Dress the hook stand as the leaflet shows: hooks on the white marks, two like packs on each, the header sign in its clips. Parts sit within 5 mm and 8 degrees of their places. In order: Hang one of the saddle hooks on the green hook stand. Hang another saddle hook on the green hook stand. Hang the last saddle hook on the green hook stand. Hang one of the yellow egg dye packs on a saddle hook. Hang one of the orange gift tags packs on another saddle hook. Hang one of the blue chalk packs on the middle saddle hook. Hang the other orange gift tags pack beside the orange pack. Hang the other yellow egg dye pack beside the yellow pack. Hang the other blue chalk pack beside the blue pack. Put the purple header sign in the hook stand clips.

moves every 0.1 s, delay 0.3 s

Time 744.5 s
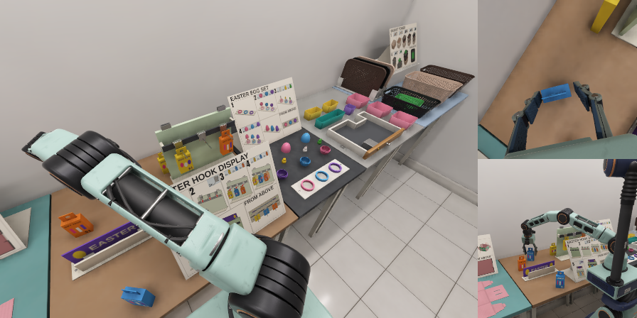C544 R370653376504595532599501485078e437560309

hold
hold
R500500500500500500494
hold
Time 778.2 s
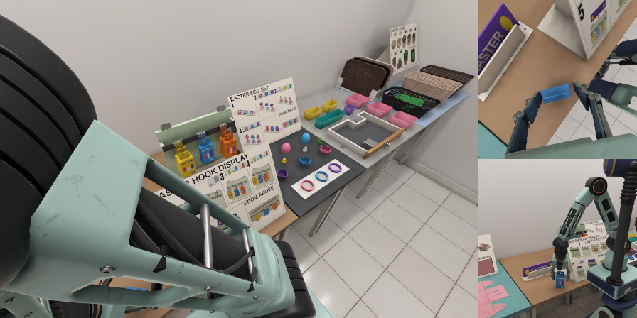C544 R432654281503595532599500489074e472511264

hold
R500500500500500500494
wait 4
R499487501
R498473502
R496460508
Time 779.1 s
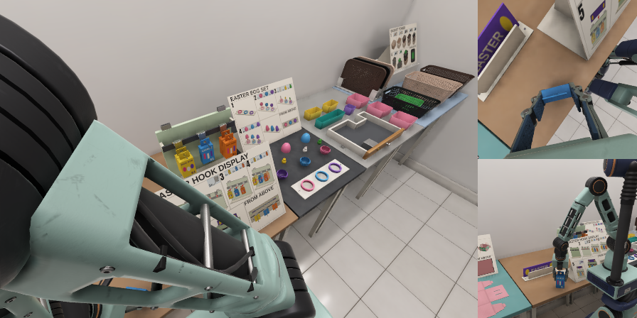C544 R432654281503595532599500489055e472511264

R493454515500500500500
R490453523500498500500
R489455529500495500500
R488458533500494499500
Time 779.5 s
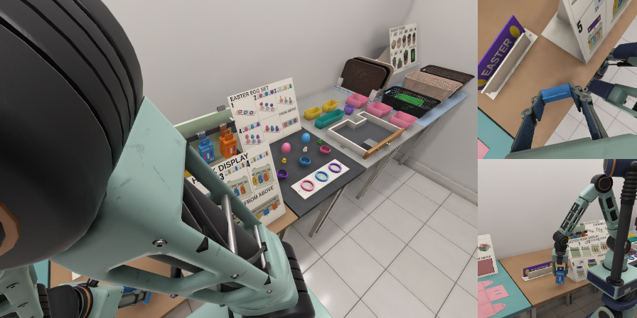C544 R431643283503595532599501489055e481507268

R489461536501494499500
R489463539501494500500
R492465540501494500500
R494466543501493500500
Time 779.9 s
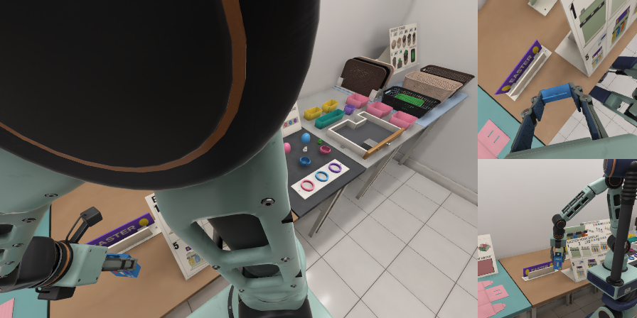C544 R427624294501595531600501495055e494502272

R495468544501493500500
R499470545501494500500
R502472546501494500500
R505474547501493500500
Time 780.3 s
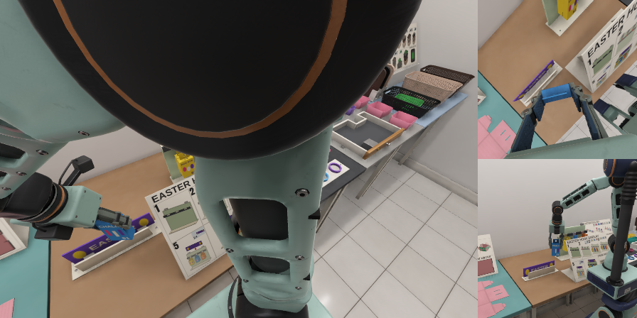C544 R423608312498595531600500505055e501501274

R509477548501493500500
R515481548501494501500
R520485548501494501500
R526490546501494500500
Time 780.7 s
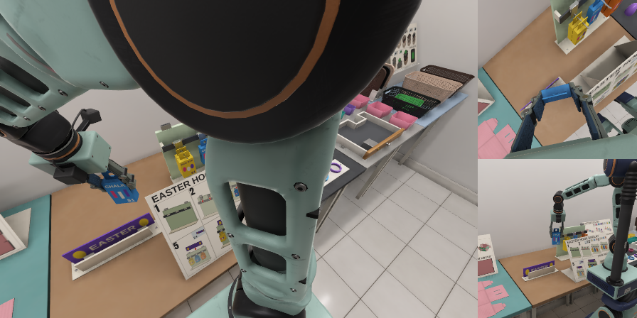C544 R424595332495595531599500515055e503501276

R531495542500494500500
R536502538500493500500
R540509533501493500500
R542516527501494499500
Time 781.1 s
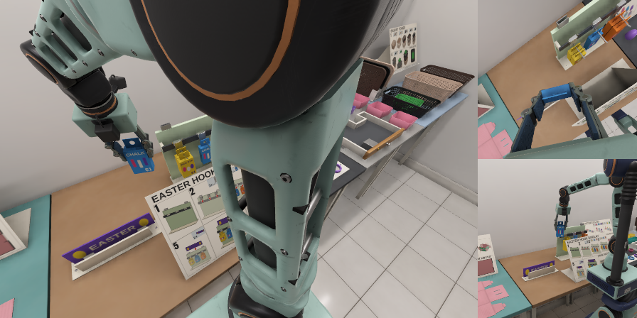C544 R433588353492595531597501525055e505501278

R543520522501494499500
R544526518501494500500
R543530514501494500500
R540533510500494499500
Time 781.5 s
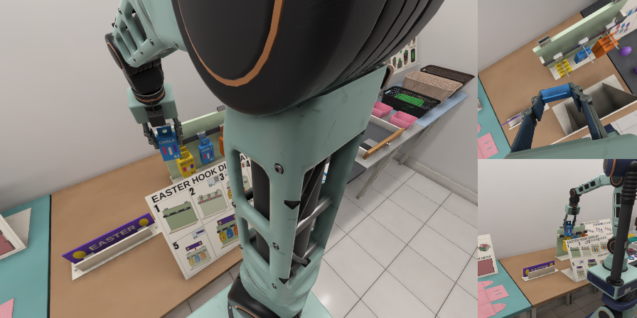C544 R450592368489595530594501534055e508501280

R537536508500494499500
R534541509500494499500
R530542511500494500500
R517540519501493500500e475510533
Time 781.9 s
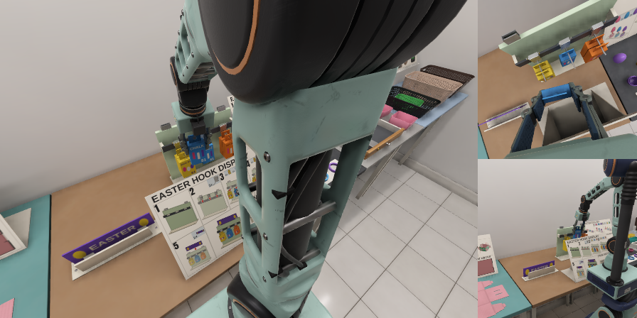C544 R468605374486595529590501543055e509501281

R505535525501494499500e473514538
R496522523501496499500
R493508515500497500500
R494500508
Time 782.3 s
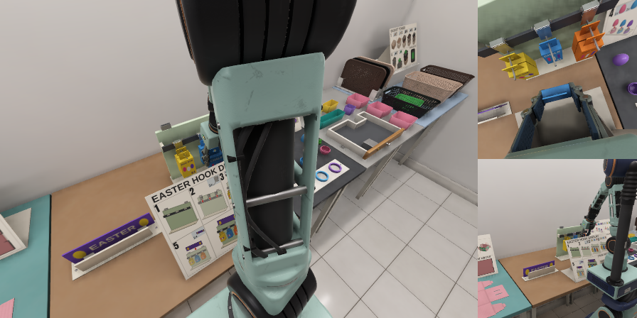C544 R480623380482595527586501552055e501503292

R496499505
hold
R499499501
hold
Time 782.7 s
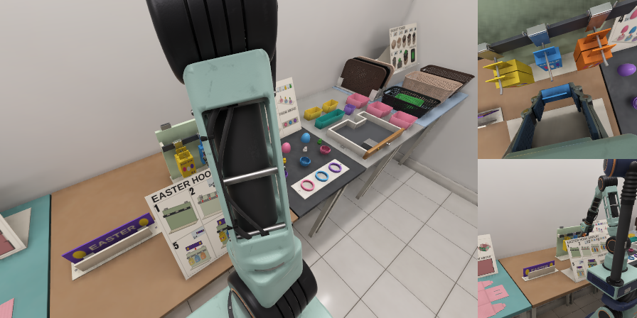C544 R479629387482595526583500556055e495507302

hold
hold
R496501506
R491502514501499500500
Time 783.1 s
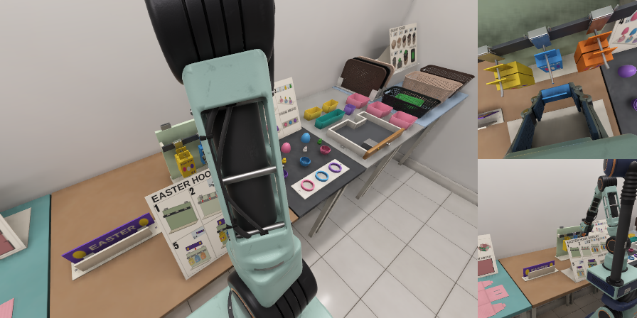C544 R478629388482595526583500556055e495507302

R488503518
R487503519
R489504517
R492504513
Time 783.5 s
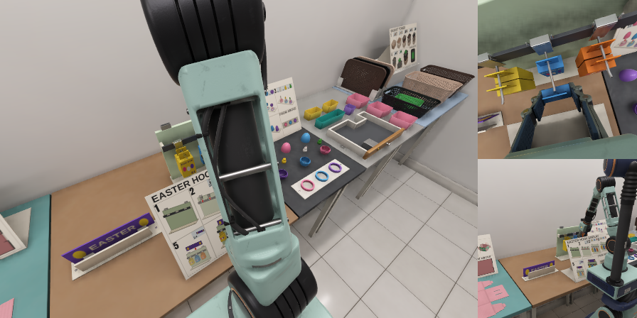C544 R476630392482595527583500556055e494508304

R496502506
hold
R500500500
hold
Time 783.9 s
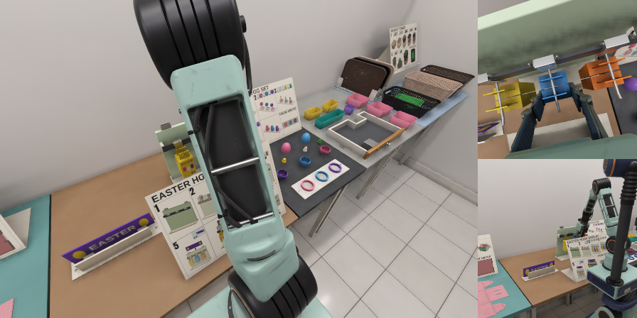C544 R471631399482595527583500556055e490512310

R500500500500500500523
hold
hold
hold
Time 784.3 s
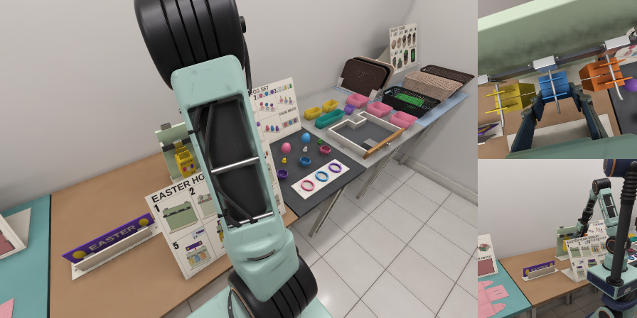C544 R471631399482595527583500556055e489512310

hold
hold
hold
hold
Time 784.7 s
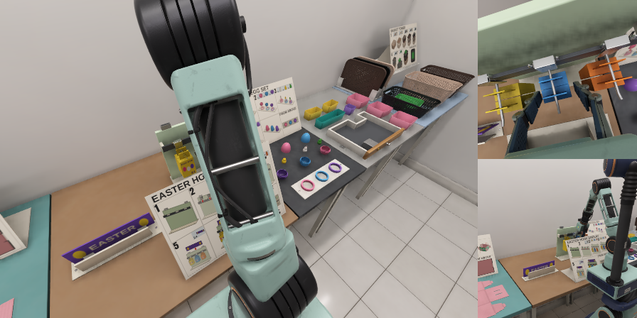C544 R471631399482595527583500556078e489512310

R502488497
R504474493
R507461489500501500500
R505454488499503500500
R493453491499509500500
R478459495499515499500
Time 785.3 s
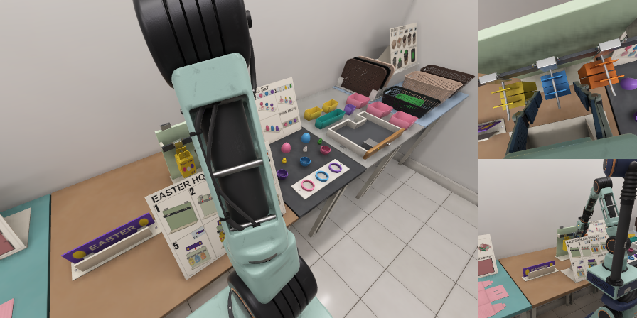C544 R472626397482594527583500556078e491510306

R462472494499518499500
R453485491499518500500
R450495484499519500500e475504490
R452501479499519500500e474505488
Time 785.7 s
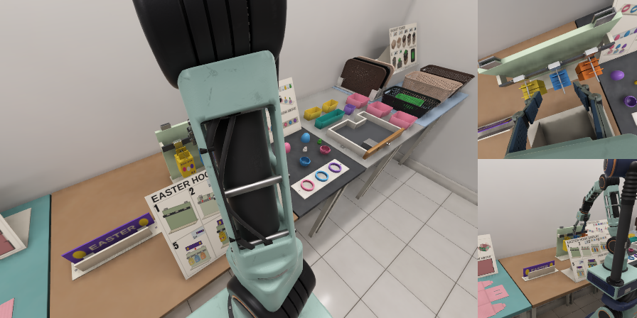C544 R469606393485595529589500545078e495505295

R454506473500518501500e476506487
R458509470500518501500
R459511467499518500500
R461513465499519500500
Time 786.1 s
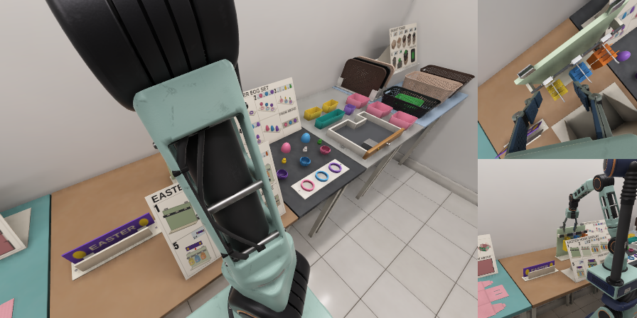C544 R448602387494595531598500518078e486506290

R464514463499519501500
R465515461499518501500
R467516461499518501500
R468517461499518500500
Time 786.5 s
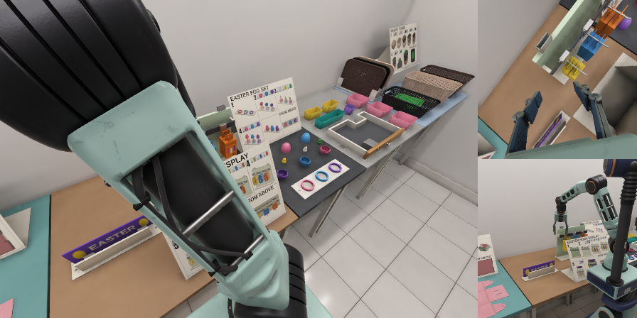C544 R430607373503595531599501490078e475510283

R470518461499518500500
R470520460499519501500
R471522460499519501500
R473524461499518500500
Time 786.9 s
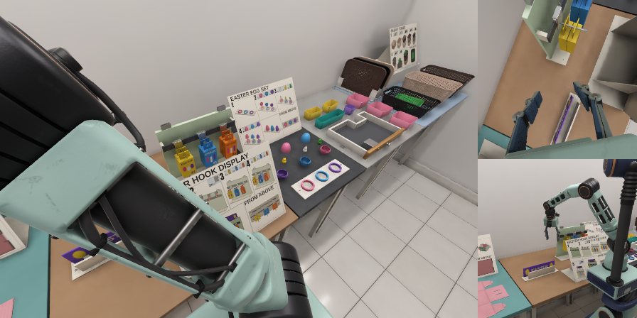C544 R415614356510595528593501462078e463515276

R475529463499518500500e474525483
R477533465499518501500
R482538473499517501500
R488540481499516501500
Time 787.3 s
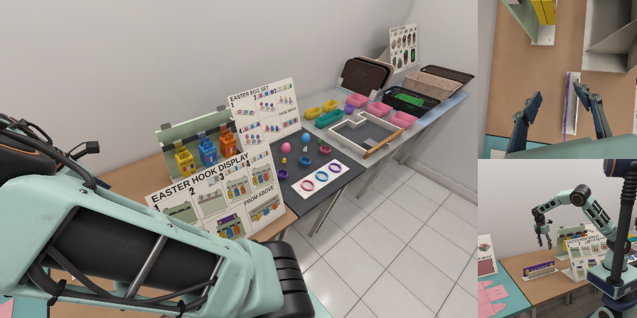C544 R402623338517596523578501438078e452524268

R494532491499510501500
R498519497500504501500
R500510500
R500506500
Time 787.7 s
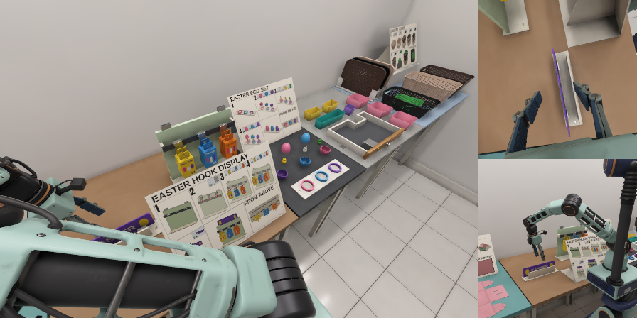C544 R394640325522596517559501419078e441537264

hold
hold
R500500500
hold
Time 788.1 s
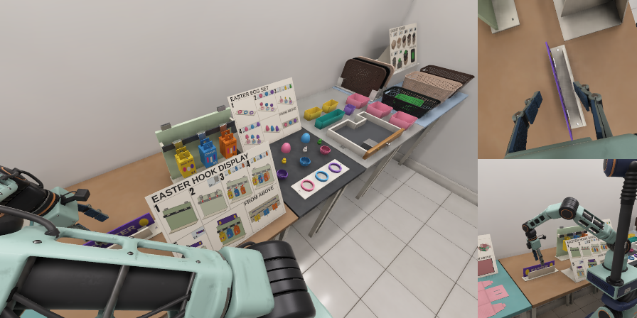C544 R394646325522596517556501417078e439540264

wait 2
R501503500500500500460
R501506500500500499460
R502511500500500499460
R502516500500500500460
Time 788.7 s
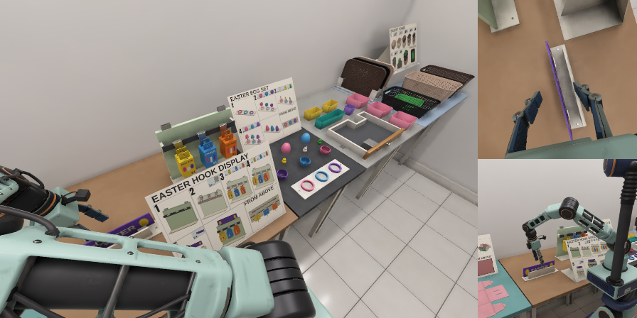C544 R394646325522596517556502417078e439540264

R502518500500500500470
R500517500
R499510499
hold
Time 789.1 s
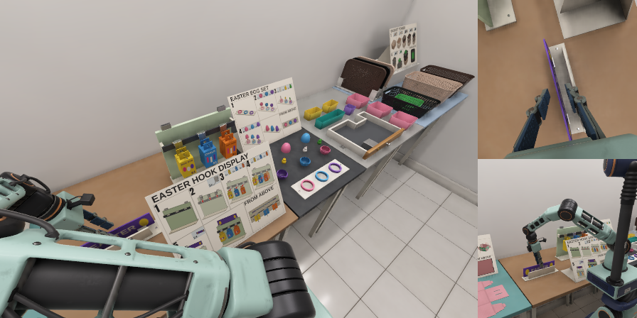C544 R394652325523596517556501417033e438542264

hold
R500500500
R500500500500500500476
hold
hold
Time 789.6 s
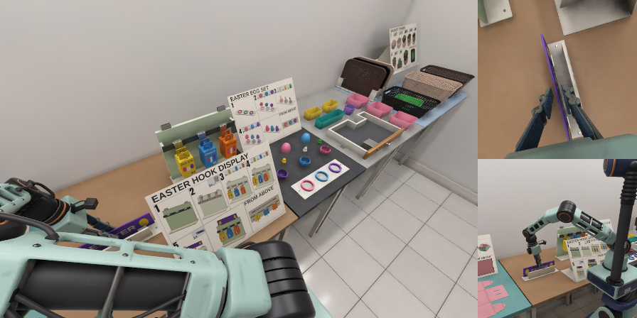C544 R394655325523596517556501417024e436544264

hold
hold
hold
hold
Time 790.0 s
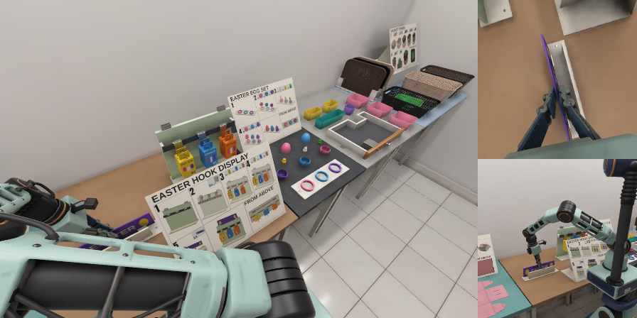C544 R394655325523596517556501417004e436544264

hold
R500489500
R501476501
R506463506
R511455512
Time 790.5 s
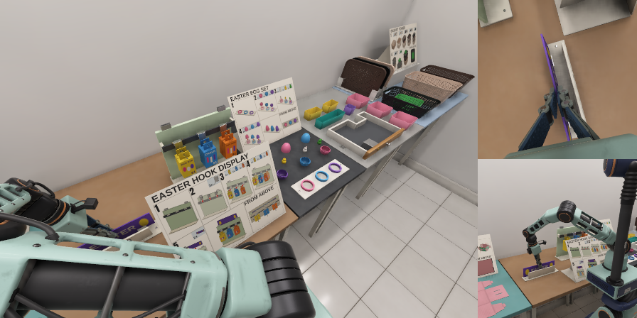C544 R394655325523596517556501417003e436544264

R518454518
R523458524
R524461529e516482509
R524462530
